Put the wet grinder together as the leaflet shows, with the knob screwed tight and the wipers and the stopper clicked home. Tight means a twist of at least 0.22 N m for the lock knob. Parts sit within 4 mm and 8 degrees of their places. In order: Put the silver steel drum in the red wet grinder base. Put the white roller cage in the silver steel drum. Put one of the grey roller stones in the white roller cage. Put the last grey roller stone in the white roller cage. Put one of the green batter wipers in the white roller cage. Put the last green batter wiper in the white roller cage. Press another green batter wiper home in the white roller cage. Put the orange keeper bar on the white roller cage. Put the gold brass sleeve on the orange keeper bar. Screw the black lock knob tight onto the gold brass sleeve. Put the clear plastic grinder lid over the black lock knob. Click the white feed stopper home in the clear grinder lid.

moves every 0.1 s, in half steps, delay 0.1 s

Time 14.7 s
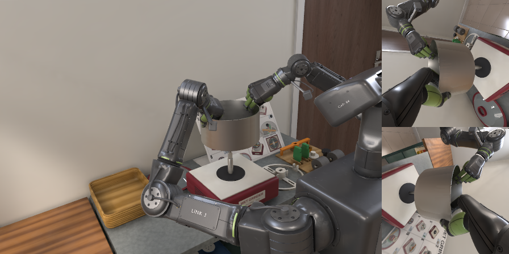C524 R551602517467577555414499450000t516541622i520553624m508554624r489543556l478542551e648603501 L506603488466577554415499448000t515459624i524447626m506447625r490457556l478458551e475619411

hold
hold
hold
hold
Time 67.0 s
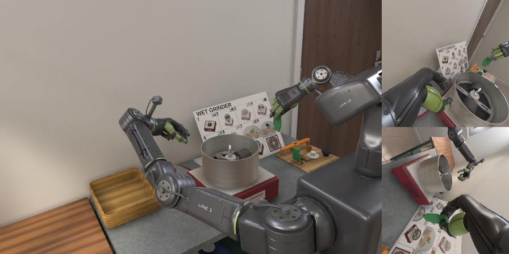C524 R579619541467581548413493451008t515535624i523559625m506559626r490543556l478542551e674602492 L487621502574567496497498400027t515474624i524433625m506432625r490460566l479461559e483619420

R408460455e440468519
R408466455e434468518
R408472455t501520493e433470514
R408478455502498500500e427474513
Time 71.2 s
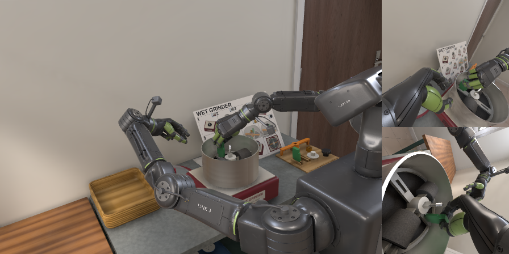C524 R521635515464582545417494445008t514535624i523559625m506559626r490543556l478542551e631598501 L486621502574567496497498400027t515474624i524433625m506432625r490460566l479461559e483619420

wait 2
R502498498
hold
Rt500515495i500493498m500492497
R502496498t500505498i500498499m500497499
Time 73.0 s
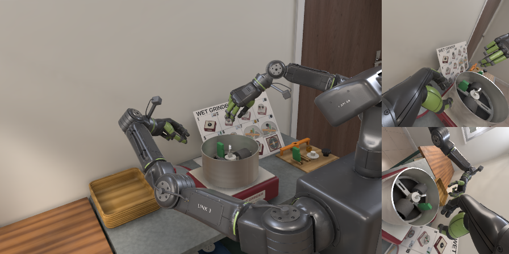C524 R539610523469588536416493446023t515528625i524566625m506566625r490541564l478540557e640590499 L486621502574567496497498400027t515474624i524433625m506432625r490460566l479461559e483619420

R589536539484502490500r500499501e547526501
R585542538486502490500
R582548536486502490500r500500501l500499501
R580550534486500490500
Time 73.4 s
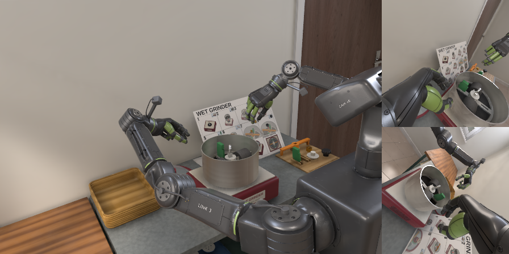C524 R559619531476593526415493448023t515528625i524566625m506566625r490540566l479540559e651596499 L486621502574567496497498400027t515474624i524433625m506432625r490460566l479461559e483619420

R580552534486500490500
R578554534486502490500e524520496
R576556533484502490500e514518500
R576558533486500490500e508520501
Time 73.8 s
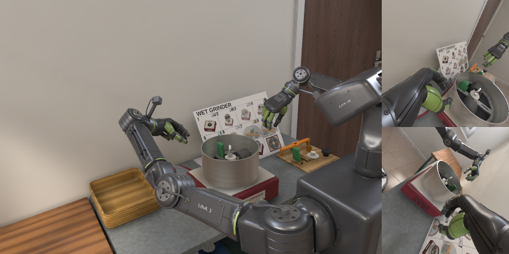C524 R577631539482597516414493449023t515528625i524566625m506566625r490540566l478539560e658602499 L486621502574567496497498400027t515474624i524433625m506432625r490460566l479461559e483619420

R574562531486500490500
R571562529489502492500
R567558528493500495500
R556548524497500496500
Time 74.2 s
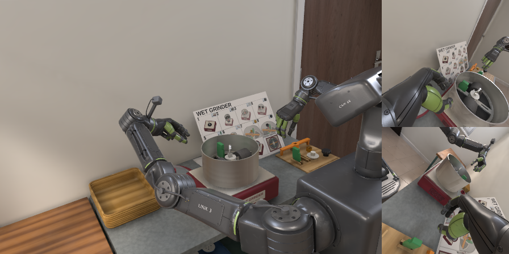C524 R594645546489599505414493450023t515528625i524566625m506566625r490540566l478539560e661607499 L486621502574567496497498400027t515474624i524433625m506432625r490460566l479461559e483619420

R541538516
R526526508500500498500
R515516504
R506510501
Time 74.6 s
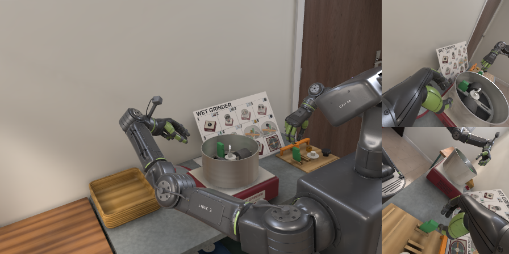C524 R604654550490599504414493450023t515528625i524566625m506566625r490540566l478539560e662611498 L487621502574567496497498400027t515474624i524433625m506432625r490460566l479461559e483619420

R502506498
R499502496
R497502496
R498502498
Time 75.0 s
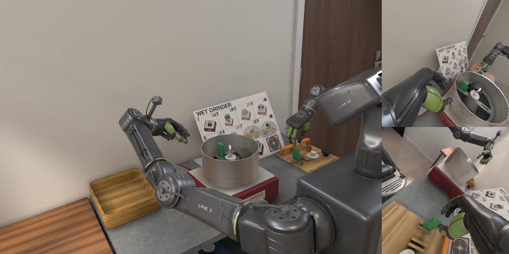C524 R605656550490599504413493450023t515528625i524566625m506566625r490540566l478539560e662612498 L487621502574567496497498400027t515474624i524433625m506432625r490460566l479461559e483619420

R500500498
hold
R499498496
hold
hold
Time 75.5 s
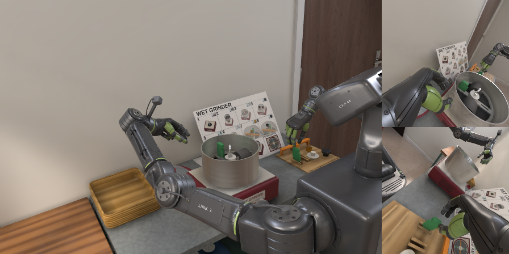C524 R604657550490599504413493450023t515528625i524566625m506566625r490540566l478539560e662613498 L487621502574567496497498400027t515474624i524433625m506432625r490460566l479461559e483619420

hold
hold
R499498496
R497498496
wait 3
R499514496
R499528494500502500500
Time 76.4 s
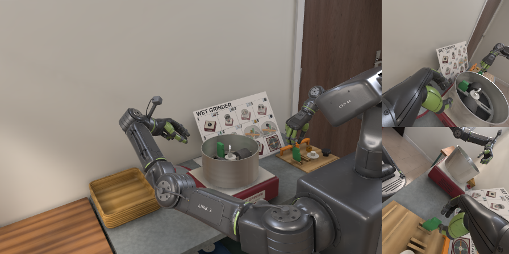C524 R604657550490599504413493450023t515528625i524566625m506566625r490540566l478539560e662613498 L487621502574567496497498400027t515474624i524433625m506432625r490460566l479461559e483619420

R501532496e502506500
R502528498
R500518498
R499510496
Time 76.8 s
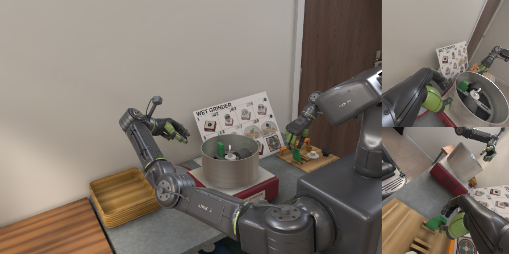C524 R604664550490599504413493451023t515528625i524566625m506566625r490540566l478539560e662614498 L487621502574567496497498400027t515474624i524433625m506432625r490460566l479461559e483619420

R499502496
hold
hold
R500498498t500505500i500495500m500496500
hold
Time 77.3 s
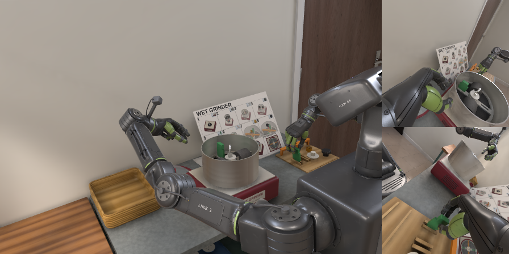C524 R604666550490599504413493451023t515528625i524566625m506566625r490540566l478539560e662615498 L487621502574567496497498400027t515474624i524433625m506432625r490460566l479461559e483619420

Rt500505500i500495500m500496500
Rt500501500i500495500m500496500
Ri500495500m500496500
Ri500495500m500496500
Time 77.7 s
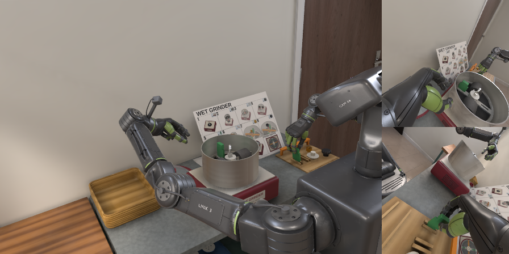C524 R604666550490599504413493451014t515532625i524560625m506561625r490540566l478539560e662615498 L487621502574567496497498400027t515474624i524433625m506432625r490460566l479461559e483619420

Ri500499499m500495500
Rm500495500
Rt500507498i499497499m500499499
Rt501515496i499493499m500497498r500500498l501501498
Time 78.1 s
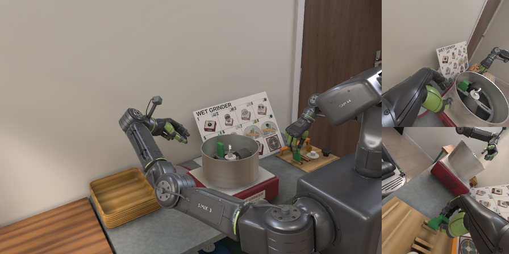C524 R604666550490599504413493451012t515530625i524557625m506557626r490540566l478539560e662615498 L487621502574567496497498400027t515474624i524433625m506432625r490460566l479461559e483619420

Rt502521493i498490497m499493496r500500497
Rt502521492i498489496m499491495r500500497l501500497
R499486496t502521493i498488496m499490495r500500497l501500497
R499466496r500500497
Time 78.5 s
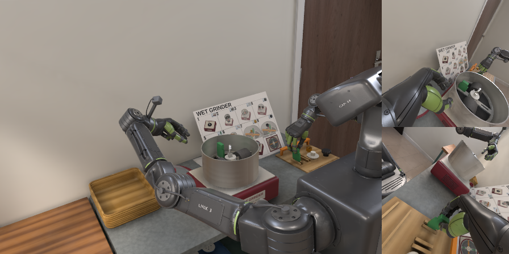C524 R604666550490599504413493451009t515533624i524556626m506557625r490540564l479539557e662615498 L487621502574567496497498400027t515474624i524433625m506432625r490460566l479461559e483619420

R497440494m500491496r500500497l500500498
R490418489r500500497l500500498
R479404479498500502500
R467404467i497490496r500501497l500501498e498462498
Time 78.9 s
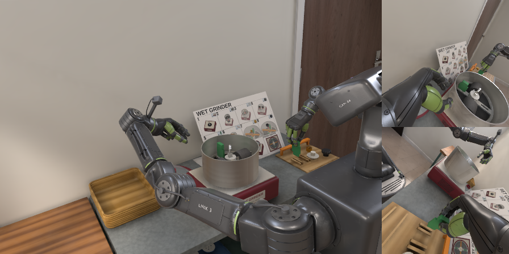C524 R603655549490599504413493451009t514532625i524555626m506557625r490540560l479539554e663611498 L487621502574567496497498400027t515474624i524433625m506432625r490460566l479461559e483619420

R457410458498500502500
R448416451499500504500
R443424446497500505500t504521492r500501498l500501499
R439430445497500505500
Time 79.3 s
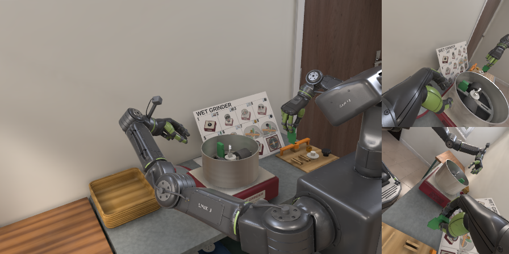C524 R594635541488599502413491451009t514532625i524555626m506557625r490541558l479540552e663604497 L487621502574567496497498400027t515474624i524433625m506432625r490460566l479461559e483619420

R436436441497498507500e484472500
R434440437497498507500t503521493i498489495m499492496r499502499l500501499
R433446435497500505500
R429452436497500505500
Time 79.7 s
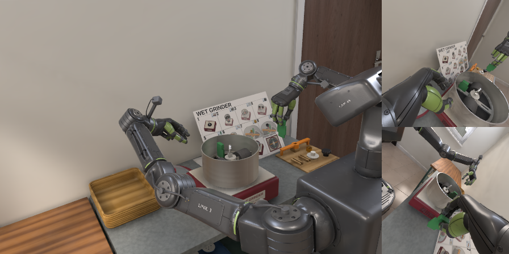C524 R580621529484599500414486451009t515532624i524556626m506557625r490542556l478541551e660598498 L486621502574567496497498400027t515474624i524433625m506432625r490460566l479461559e483619420

R429458434497500505500
R427462432497498507500e466480503
R427468430497498507500e466478501
R426478428497500505500e462482502
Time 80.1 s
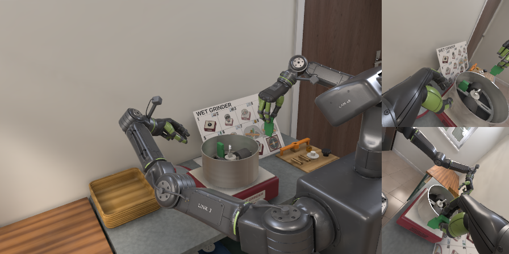C524 R564612515481598498415482451009t515532625i524555625m506557625r490543556l478542551e653594498 L486621502574567496497498400027t515474624i524433625m506432625r490460566l479461559e483619420

R424490429497500505500e456492505
R425502431497500507500e456494505
R431522436e462500504
R443542444499500504500e468510505
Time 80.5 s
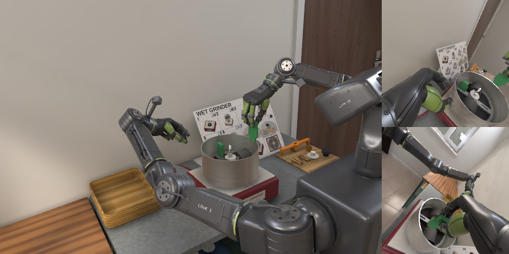C524 R547610500478597495416478451009t515532625i524555625m506557625r490543556l478542551e645591499 L486621502574567496497498400027t515474624i524433625m506432625r490460566l479461559e483619420

R457554458
R476558475
R490550487
R499536494500500502500
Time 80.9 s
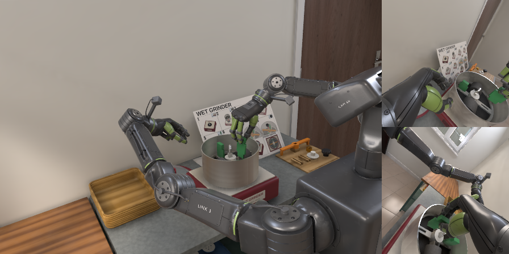C524 R536621491476597495416477451009t515532625i524555625m506557625r490543556l478542551e639594500 L486621502574567496497498400027t515474624i524433625m506432625r490460566l479461559e483619420

R502520498
R502512498
R502506498
R502504500
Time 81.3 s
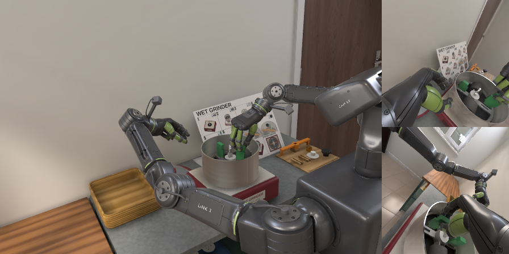C524 R536627490476597495416476451009t515532625i524555625m506557625r490543556l478542551e640598501 L486621502574567496497498400027t515474624i524433625m506432625r490460566l479461559e483619420

R502502500
hold
R502500498
R502500498
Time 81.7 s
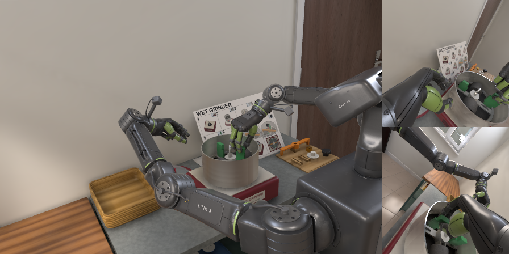C524 R536628491476597495416476451009t515532625i524555625m506557625r490543556l478542551e640598501 L486621502574567496497498400027t515474624i524433625m506432625r490460566l479461559e483619420

R502500498t504522492i497489495m500493497
hold
hold
hold
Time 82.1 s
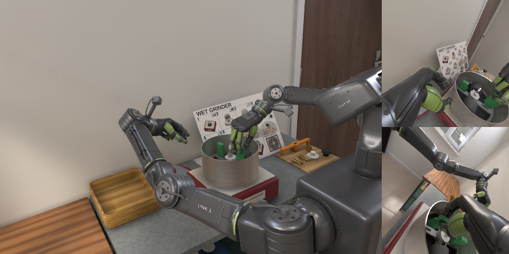C524 R536628490476597495416476451009t515532624i524555625m506557625r490543556l478542551e640598501 L486621502574567496497498400027t515474624i524433625m506432625r490460566l479461559e483619420

hold
hold
R502498500
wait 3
R499502496503500495500
R497506494504502489500
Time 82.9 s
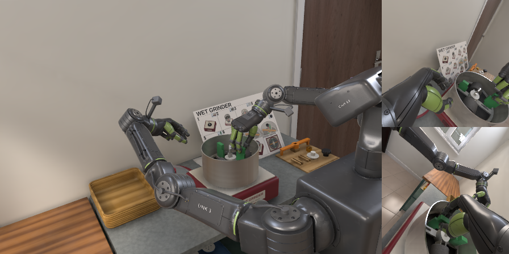C524 R536628491476597495416476451009t515532624i524555625m506557625r490543556l478542551e640598501 L486621502574567496497498400027t515474624i524433625m506432625r490460566l479461559e483619420

R497508494505502491500
R499506496503500495500e490488498
R502504498
hold
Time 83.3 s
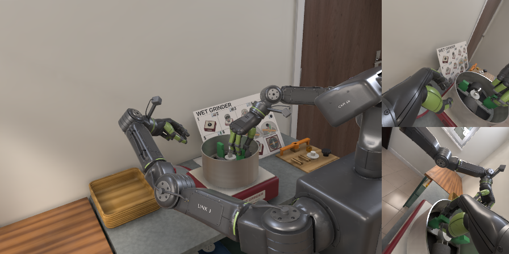C524 R536630490482598498414483451009t515532624i524555625m506557625r490543556l478542551e638596501 L486621502574567496497498400027t515474624i524433625m506432625r490460566l479461559e483619420

hold
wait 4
R502498498500502498500
R500500498
R500506498502502500500
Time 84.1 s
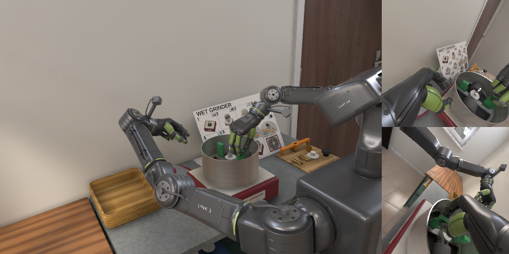C524 R536631490482598498414483452009t515532624i524555625m506557625r490543556l478542551e638595500 L486621502574567496497498400027t515474624i524433625m506432625r490460566l479461559e483619420

R502512498t505521493i497488495 L504498499
R502516498 L519494505503504504500
R502518498 L536488511505510509500
R502514498 L543486514508518515500
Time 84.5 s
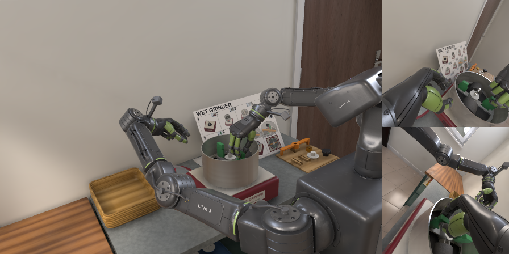C524 R535633490482598499414484452009t515532625i523556625m506557625r490543556l478542551e638596501 L488621503573568496496499400027t515474624i524433625m506432625r490460566l479461559e483619421

R502508500 L543488514511524519500
L540492512511526521500
R502498498 L538492512512526523500
L538494512514526522500
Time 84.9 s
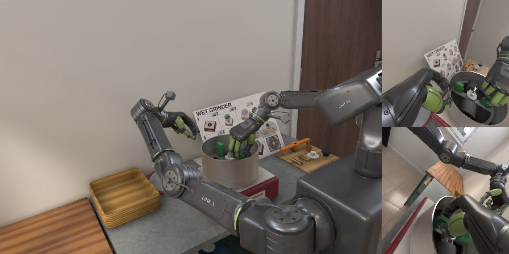C524 R536636490482598499414484452009t515532625i522556625m506556625r490543556l478542551e638598501 L496619506563577490479505402027t515474624i524433625m506432625r490460566l479461559e488615426

L538494510513526520500
L538496510513528520500
L538498510512528523500
Rt503521493m500494498 L538500510512526523500
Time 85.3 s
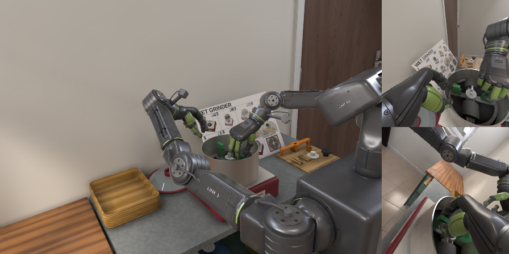C524 R536636490482598499414484452009t515532625i522556625m506556625r490543556l478542551e638597501 L502619509549586487461509408027t515474624i524433625m506432625r490460566l479461559e494609431

L538502508513526520500
L536506509513526520500
L536510509514526522500
L535512507514526522500
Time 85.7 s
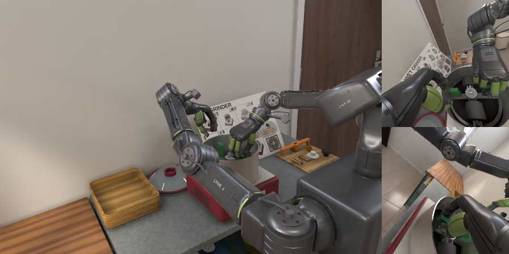C524 R536636490482598499414484452009t515532625i522556625m507556625r490543556l478542551e638597501 L510620512529595488439509421027t515474624i524433625m506432625r490460566l479461559e500605435

L531516505511526521500
L527520504511526521500
L525526502513526520500
L522538501511524519500
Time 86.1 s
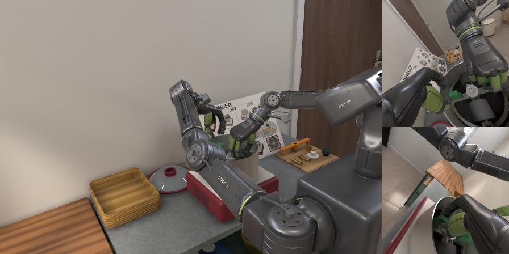C524 R536636490482598499414484452009t515532625i522556625m507556625r490543556l478542551e638597501 L517624514511599493424504436027t515474624i524433625m506432625r490460566l479461559e505606437

L516548500508518515500e494532499
L508544499505510507500
L502532498
L500520498
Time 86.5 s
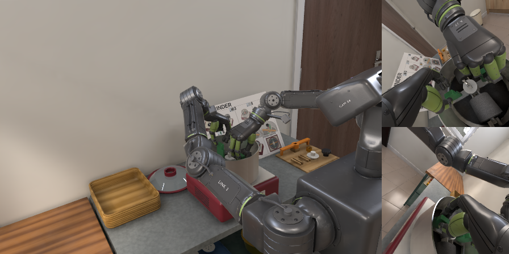C524 R536636490482598499414484452009t515532625i522556625m507556625r490543556l478542551e638597501 L520633515500600498415499447027t515474624i524433625m506432625r490460566l479461559e504612437

L499510496
hold
L499498496
hold
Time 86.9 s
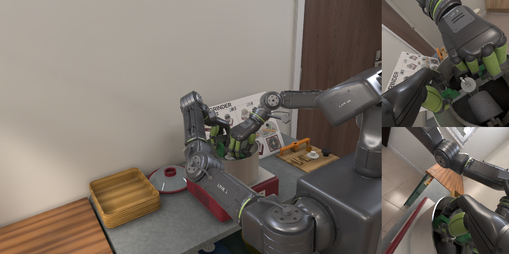C524 R536636490482598499414484452009t515532625i522556625m507556625r490543556l478542551e638597501 L520637515500600498415499447027t515474624i524433625m506432625r490460566l479461559e503615437

hold
Rt503526490i498485494m499491496 Lt500496500i500505500m500505500
Rt505540480i496478489m498484491r500500501l501499501
Rt507546473i495475486m498481488 Li500506500m500505500
Rt508547473i494475487m499480489 Lt500497500i500506500m500505500
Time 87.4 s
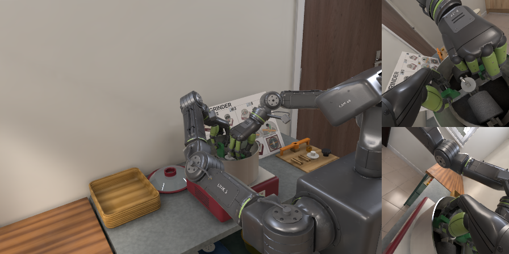C524 R536636490482598499414484452008t515532624i524555625m506556625r490543556l478542551e638597501 L520637515500600498415499447020t515471624i524436626m506436625r490460566l479461559e503615437

Rt508547472r500500499l500500499 Lt500497500i500506500m500505500
Li500506500m500505500
Lt500499501i500506500m500505500
Lt500499500i499502499m500501500
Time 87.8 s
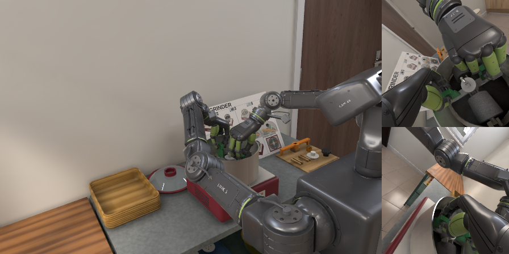C524 R536636490482598499414484452007t514533624i524555625m506557625r490543556l478541551e638597501 L520637515500600498415499447012t515469624i524443626m506442626r490460566l479461559e503615437

Lt502480493i497509496m499507496r500500499l500500499
Lt505463482i496516492m499515491r500500497l500500497
R500500498t509546473i493475486m498479488 Lt507454473i495523488m499521487l501500497
R497504496 L500504498500502500500t507457474i495524487m498521487r500500497
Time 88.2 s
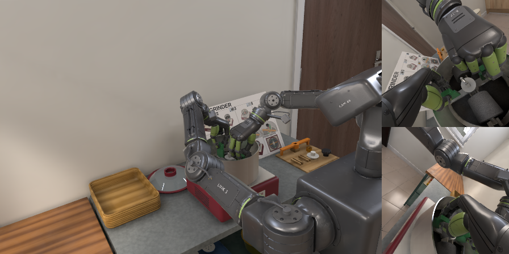C524 R536636490482598499414484452007t514533624i524555625m506557625r490543556l478541551e638597501 L520637515500600498415499447008t515466624i524444626m507443625r490460564l479461558e503615437

R495508495502498498500 L498510498500504500500t507456474i494525487m498522486r500500497l501499497
R497512496 L498516498500504502500
R498516498 L496522499r500500497l500500498
R498520498 L494530499m499522487r500500497l500500498
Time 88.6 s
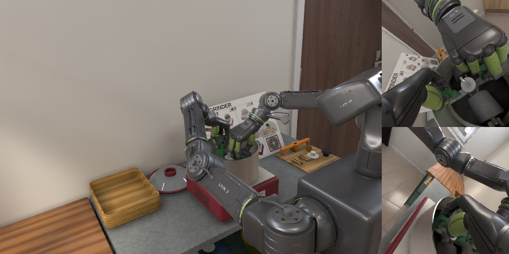C524 R535636490483598500414485451007t515533624i525554625m507556625r490543556l478541551e637598501 L520637515500600499414500449007t515466623i524444625m505443624r490460561l479460554e504615437

L494538499
R500520498
R500522498t508547472i494477489m498479487 Lr500499498l500499499
R500530498 L496526499
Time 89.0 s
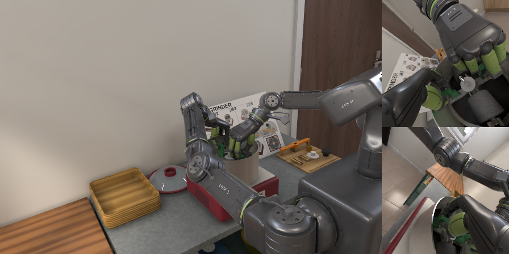C524 R535636490482598500414484452007t514533624i525554625m507556625r490543556l478541551e637598501 L520638515500600500414500449007t515466623i524444625m506443624r490460558l479460553e504615437

R500536498 L496522499
Ri495476487 L494522499r499499499l500499499
R498528500
R498514500 L494516501
